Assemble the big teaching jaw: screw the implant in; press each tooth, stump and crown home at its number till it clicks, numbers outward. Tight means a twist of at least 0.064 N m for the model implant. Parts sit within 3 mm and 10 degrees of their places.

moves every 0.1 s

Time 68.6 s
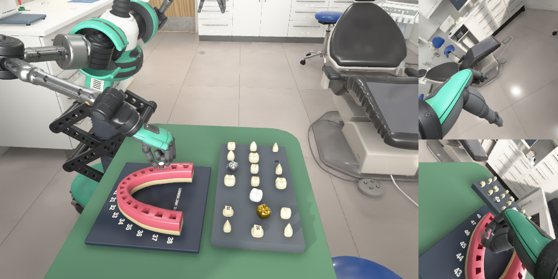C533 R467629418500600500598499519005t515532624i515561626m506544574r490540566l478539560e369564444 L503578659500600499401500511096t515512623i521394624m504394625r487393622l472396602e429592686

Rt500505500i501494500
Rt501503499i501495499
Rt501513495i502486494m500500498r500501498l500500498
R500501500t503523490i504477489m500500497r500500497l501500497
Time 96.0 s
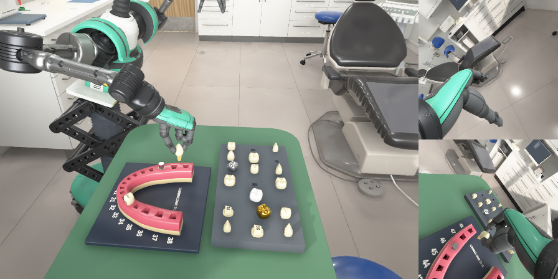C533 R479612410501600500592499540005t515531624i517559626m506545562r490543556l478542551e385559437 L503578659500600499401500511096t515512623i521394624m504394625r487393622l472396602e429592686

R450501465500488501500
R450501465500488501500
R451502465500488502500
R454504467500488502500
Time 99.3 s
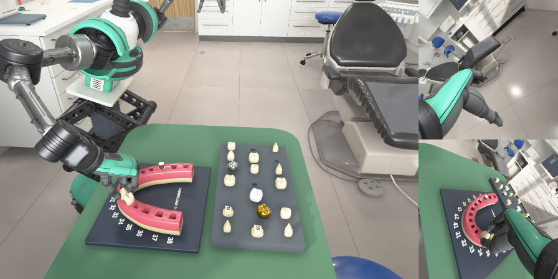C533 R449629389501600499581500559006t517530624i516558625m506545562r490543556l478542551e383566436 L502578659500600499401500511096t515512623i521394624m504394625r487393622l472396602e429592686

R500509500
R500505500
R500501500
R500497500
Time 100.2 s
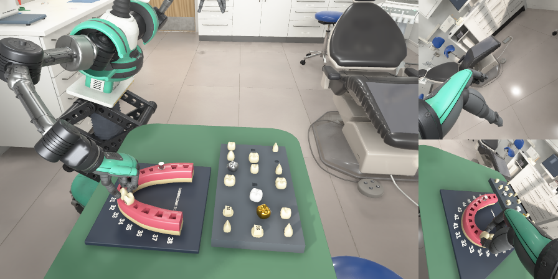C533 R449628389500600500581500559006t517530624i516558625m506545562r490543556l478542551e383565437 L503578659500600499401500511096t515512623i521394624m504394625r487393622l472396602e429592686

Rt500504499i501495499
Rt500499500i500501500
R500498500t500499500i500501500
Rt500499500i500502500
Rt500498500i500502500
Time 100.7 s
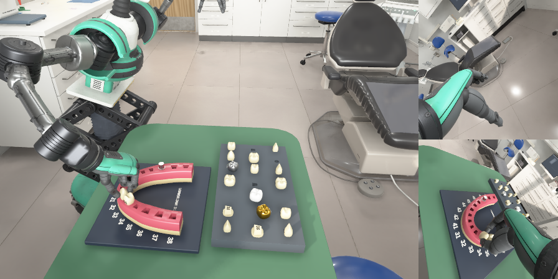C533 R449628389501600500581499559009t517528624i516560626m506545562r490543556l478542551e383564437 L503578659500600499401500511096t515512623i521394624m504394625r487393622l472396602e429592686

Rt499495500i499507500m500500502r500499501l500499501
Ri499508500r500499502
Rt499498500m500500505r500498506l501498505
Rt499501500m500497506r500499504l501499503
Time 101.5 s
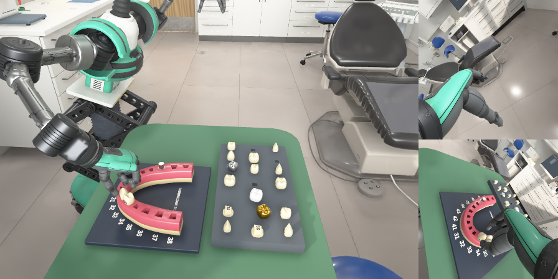C533 R450624389500600500581500559016t515525624i515569626m507543573r490540565l479539559e383564437 L503578659500600499401500511096t515512623i521394624m504394625r487393622l472396602e429592686

R520479507500505500500r500500501
R534485511500508501500
R545493514500510501500
R552498517500510500500
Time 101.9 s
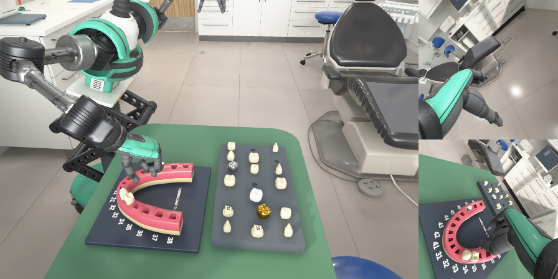C533 R464619394499600500587500549016t515525624i515569626m507543574r490540566l478539560e385563436 L503578659500600499401500511096t515512623i521394624m504394625r487393622l472396602e429592686

R553499517499510499500
R553499517499511499500
R553499517500511500500
R554499518500511500500
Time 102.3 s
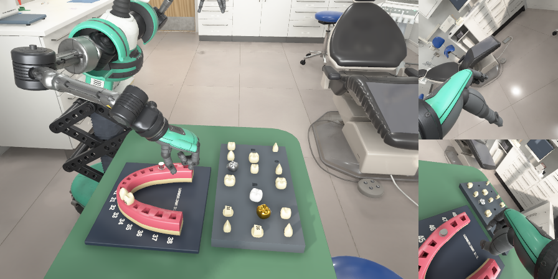C533 R486619401499600501593501536016t515525624i515569626m507543574r490540566l478539560e393568433 L503578659500600499401500511096t515512623i521394624m504394625r487393622l472396602e429592686

R554500517499511499500
R553500517499511499500
R553500517499511499500
R553501517499511499500
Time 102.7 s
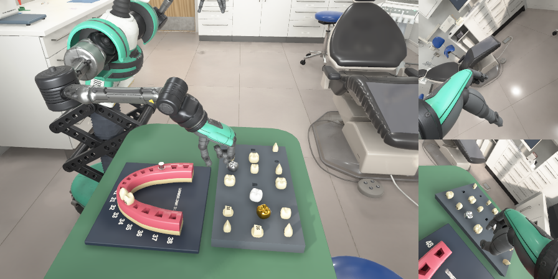C533 R508619408500600501598500521016t515525624i515569626m507543574r490540566l478539560e406580431 L503578659500600499401500511096t515512623i521394624m504394625r487393622l472396602e429592686

R553502516499511499500
R553503517499511500500
R554504517499511500500
R553507517499511500500
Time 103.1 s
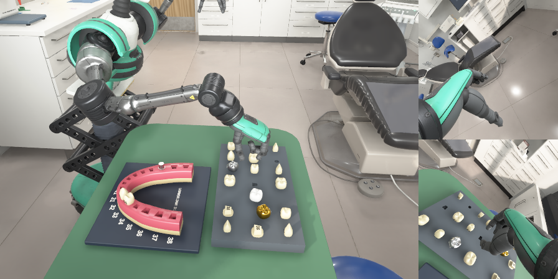C533 R529621414499600501600501506016t515525624i515569626m507543574r490540566l478539560e426592435 L503578659500600499401500511096t515512623i521394624m504394625r487393622l472396602e429592686

R551509517499511499500
R544511515499509499500
R536512512499508499500
R524512507499506500500
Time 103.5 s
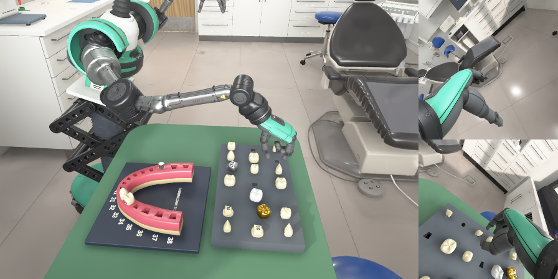C533 R546626420500600501600500493016t515525624i515569626m507543574r490540566l478539560e443595442 L503578659500600499401500511096t515512623i521394624m504394625r487393622l472396602e429592686

R514511504499504500500
R505507501
R501503500
hold
hold
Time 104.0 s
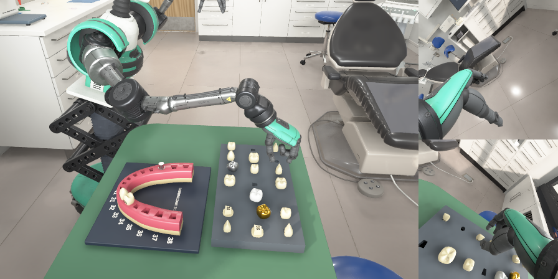C533 R549628421500600501600500491016t515525624i515569626m507543574r490540566l478539560e446595445 L503578659500600499401500511096t515512623i521394624m504394625r487393622l472396602e429592686

R500504499e498498498
R501509499
R500514499
R500516500
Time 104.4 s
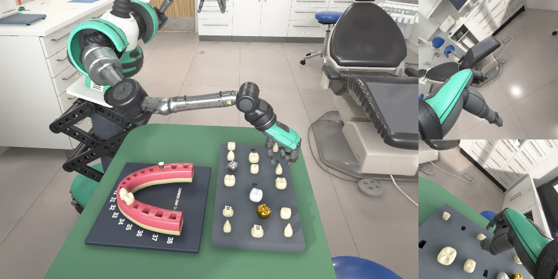C533 R549631420500600500600500491016t515525624i515569626m507543574r490540566l478539560e445596444 L503578659500600499401500511096t515512623i521394624m504394625r487393622l472396602e429592686

R500514499
R500510499
R500506500
hold
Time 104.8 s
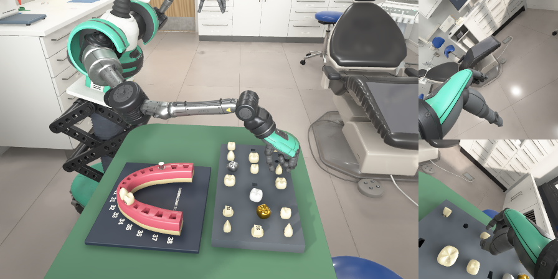C533 R549636420500600500600500491016t515525624i515569626m507543574r490540566l478539560e445597445 L503578659500600499401500511096t515512623i521394624m504394625r487393622l472396602e429592686

hold
Rt500503500i500495500
Rt500505500i500493500
Rt500505500i501493500
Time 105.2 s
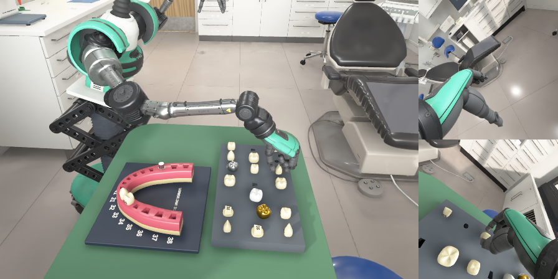C533 R549636420500600500600500491010t515529624i515564626m507543574r490540566l478539560e445597445 L503578659500600499401500511096t515512623i521394624m504394625r487393622l472396602e429592686

Rt500505500i501493500
Rt500504500i501493500
Rt500502500i501493500m500500501
Rt500504499i501494498
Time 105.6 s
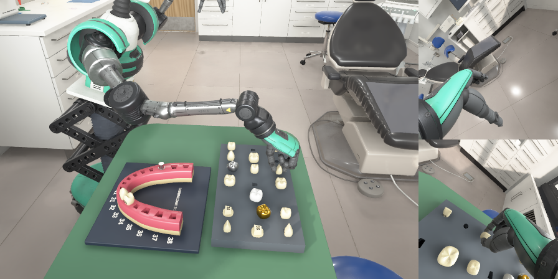C533 R549636420500600500600500491005t515531625i516559627m507543574r490540566l478539560e445597445 L503578659500600499401500511096t515512623i521394624m504394625r487393622l472396602e429592686

Rt501511497i502489496m500500498r500500498l501501498
Rt502518494i503484493m500500497r500500497
Rt502519493i502483493m500500497r500500497l501500497
Rt502520494i502482493m500500497r500500497l500500497
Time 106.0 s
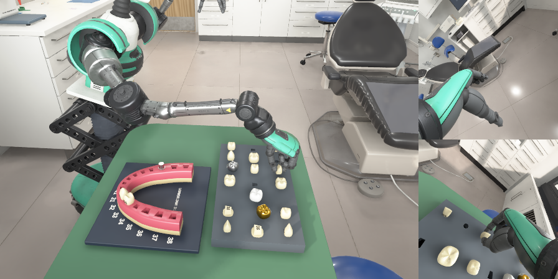C533 R549636420500600500600500491002t514533624i516557626m507543571r490540563l479539557e445597445 L503578659500600499401500511096t515512623i521394624m504394625r487393622l472396602e429592686

R500498500t503519494m500500497r500500497
R500496500m500500497r500500497l500500498
R500490500t503518494m500500497r500500497l501501498
R499483500
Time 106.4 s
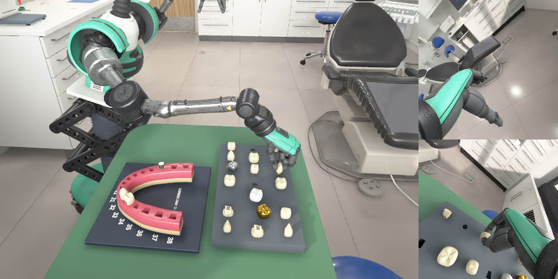C533 R549633420500600500600500491002t514533624i516557626m507544567r490540559l479540554e445597445 L503578659500600499401500511096t515512623i521394624m504394625r487393622l472396602e429592686

R497472499500499500500m500500497r500501497l500501498
R493464498500497500500
R481459495500495500500m500500497l500501498
R469460492500494500500m500501498r499501499
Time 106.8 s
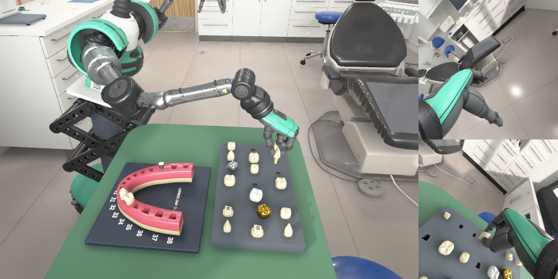C533 R544619419500600500600500496002t514533624i516557626m507544564r491541557l479541552e444593443 L503578659500600499401500511096t515512623i521394624m504394625r487393622l472396602e429592686

R457469489500494500500
R450479487500493500500
R446490485501493501500m500501499r500502499l500500499
R445496485501492501500
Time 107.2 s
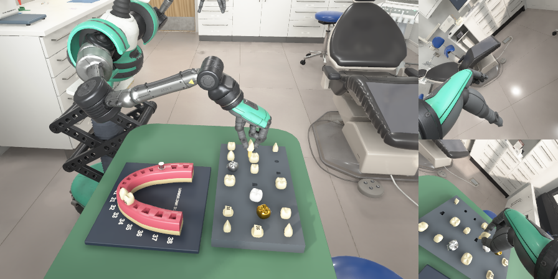C533 R527611414500600499600500503003t514533624i516557626m507545563r490542556l479542551e427590435 L503578659500600499401500511096t515512623i521394624m504394625r487393622l472396602e429592686

R444500486501492501500
R444500486501493500500
R444499486501493500500
R444499486501493501500e450451505
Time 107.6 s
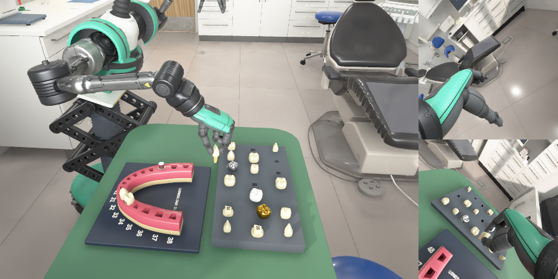C533 R502611408500600499599500515003t514533624i516557626m507546563r490543556l478542550e403576431 L503578659500600499401500511096t515512623i521394624m504394625r487393622l472396602e429592686

R444500485501493501500e457460510
R443501485501493500500e461471512
R443501484501493500500
R444500485501493500500t504518494
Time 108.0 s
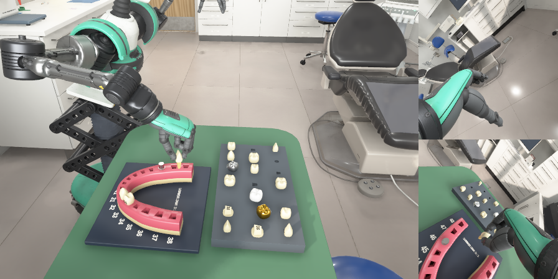C533 R479611402500600499597500525003t514533624i516557626m507546563r490543556l478542550e386563436 L503578659500600499401500511096t515512623i521394624m504394625r487393622l472396602e429592686

R444500485501493500500
R443501485501493501500
R444502485501493501500
R447505485501493500500
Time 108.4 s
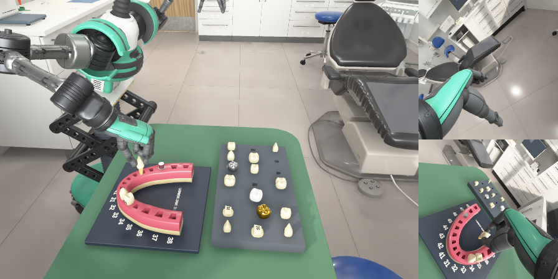C533 R457611396500600500594500534003t515533624i516557626m507546563r490543556l478542550e375560441 L503578659500600499401500511096t515512623i521394624m504394625r487393622l472396602e429592686

R458513488501495500500
R471520492500496501500
R485521496
R495517498
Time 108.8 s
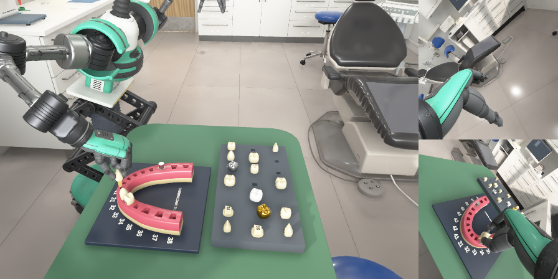C533 R446619393500600500592500538003t515533624i516557626m507546563r490543556l478542550e371562443 L503578659500600499401500511096t515512623i521394624m504394625r487393622l472396602e429592686

R499510500
hold
hold
R500500500
hold
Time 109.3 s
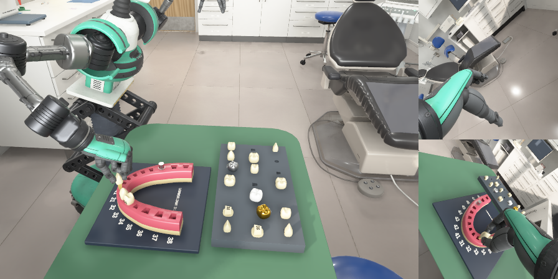C533 R446621393500600500592500538003t515533624i516557626m507545563r490543556l478542550e371562443 L503578659500600499401500511096t515512623i521394624m504394625r487393622l472396602e429592686

R502503500500504500500
R502505500500507500500
R501506500e499496501
R500506500500502500500
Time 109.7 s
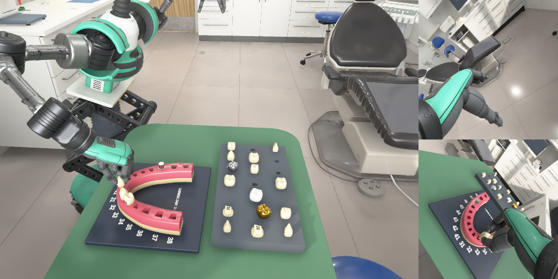C533 R447623393500600500595500533003t515533624i516557626m507545563r490543556l478542550e370562443 L503578659500600499401500511096t515512623i521394624m504394625r487393622l472396602e429592686

R501506500
R500505500
R500502500
hold
R500500500
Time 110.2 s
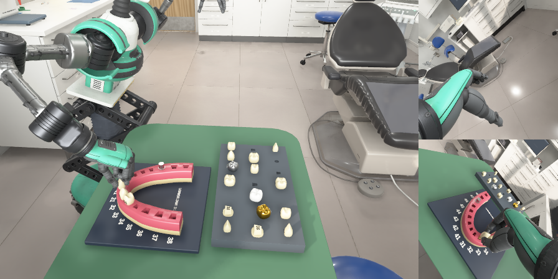C533 R447624393500600500595500532003t515533624i516557626m507545563r490543556l478542550e370562443 L503578659500600499401500511096t515512623i521394624m504394625r487393622l472396602e429592686

hold
hold
R499503500
R499507500
R499510500
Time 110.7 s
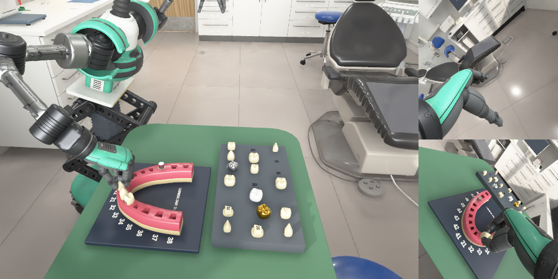C533 R447626393500600500595500532003t515533624i516557626m507546563r490543556l478542550e370562443 L503578659500600499401500511096t515512623i521394624m504394625r487393622l472396602e429592686

R500510499
R500510499
R500509500
R500511500500500500500
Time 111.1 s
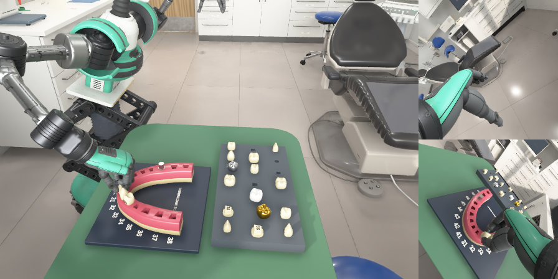C533 R446629393500600499595500532004t515533624i516557626m507545563r490543556l478542550e371563443 L502578659500600499401500511096t515512623i521394624m504394625r487393622l472396602e429592686

R500514500
hold
Rt501518494
R500508500
R500504500
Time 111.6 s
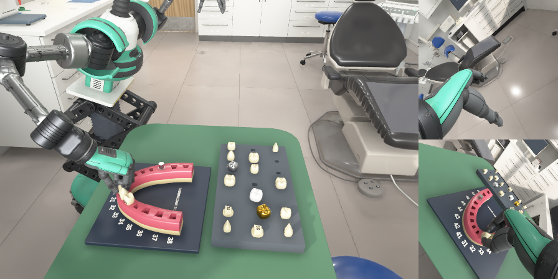C533 R446629393501600499595500532004t515532624i516557626m507545563r490543556l478542550e370563443 L502578659500600499401500511096t515512623i521394624m504394625r487393622l472396602e429592686

R500500499
R500497500
R500497500
R500497500
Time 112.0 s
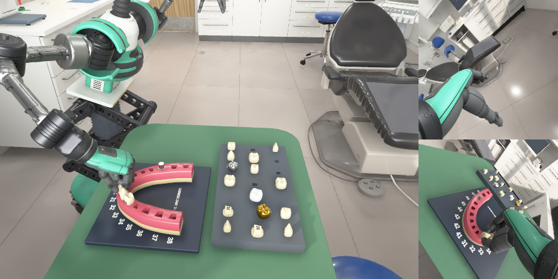C533 R447628393500600500595500532004t515532624i516557626m507545563r490543556l478542550e370563443 L503578659500600499401500511096t515512623i521394624m504394625r487393622l472396602e429592686

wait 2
Rt501510498i502491497
Rt500499500i500499500
Ri500501500
Rt500499500i500502500
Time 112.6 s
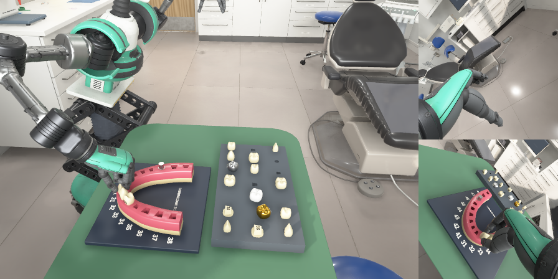C533 R447628393500600500595500532006t515530625i516558626m507545563r490543556l478542550e370563443 L503578659500600499401500511096t515512623i521394624m504394625r487393622l472396602e429592686

Rt500499500i500502500
Rt500497500i499503500
Rt500492500i499510500m500498503r500498504l501498502
Rt500495500m500499504r500499503l500498505
Rt500498500m500499507r500498507l500499504
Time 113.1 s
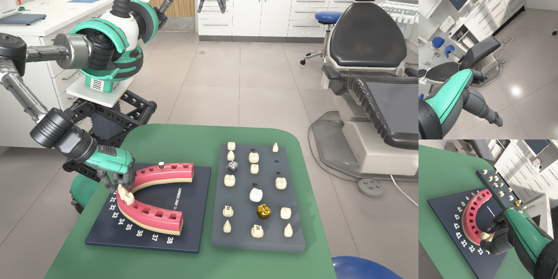C533 R446628393500600500595500532016t515524625i515567626m507544565r490542559l479540553e370563443 L503578659500600499401500511096t515512623i521394624m504394625r487393622l472396602e429592686

Ri500502499r500500504l500499506
Rm500500502r500500504
Rm499500502r500500502
R500496500m499500502r500500502l501500502
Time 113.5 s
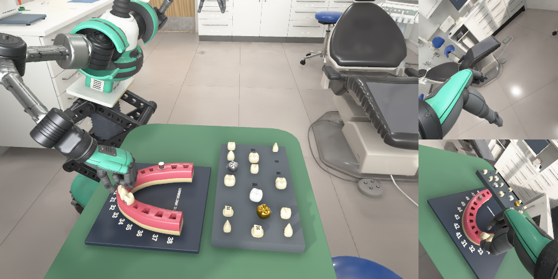C533 R446628393500600500595500532016t515525625i515568625m507544570r490541564l478539559e370563443 L503578659500600499401500511096t515512623i521394624m504394625r487393622l472396602e429592686

R500489500
R504482502500501500500m500500502r500499501
R513479507500502500500m500500502r500499501
R526482514500503500500m500500502
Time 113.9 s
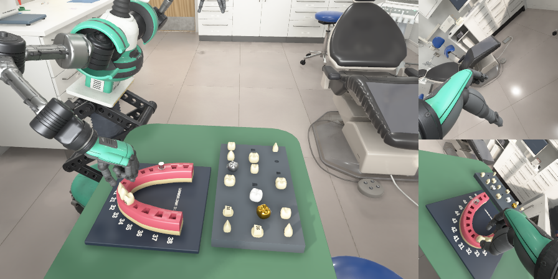C533 R449622394500600500595500531016t515525625i515569625m506543573r490541565l479539560e370561443 L503578659500600499401500511096t515512623i521394624m504394625r487393622l472396602e429592686

R539489521500505500500
R547496525500505500500m500500501
R550499526500505500500e518494493
R550499526500506500500
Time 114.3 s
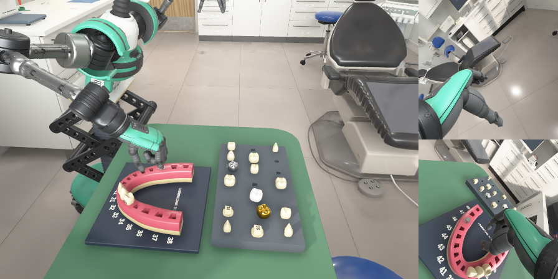C533 R464619402500600500597500526016t515525625i515569625m506543574r490540566l479539560e376559441 L503578659500600499401500511096t515512623i521394624m504394625r487393622l472396602e429592686

R550499526500506500500
R550499526500506499500
R550500526499505499500
R550500526499506499500
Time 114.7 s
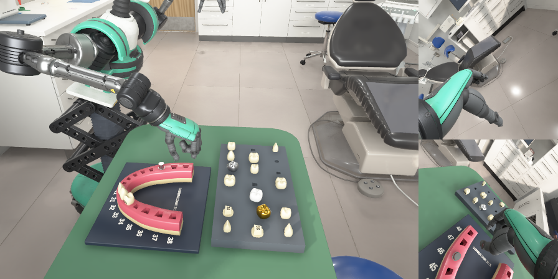C533 R487619414499600500599501517016t515525625i515569625m506543574r490540566l479539560e386560437 L503578659500600499401500511096t515512623i521394624m504394625r487393622l472396602e429592686

R550499526499506499500
R550499527500505500500
R550500527500505500500
R550501526499506499500
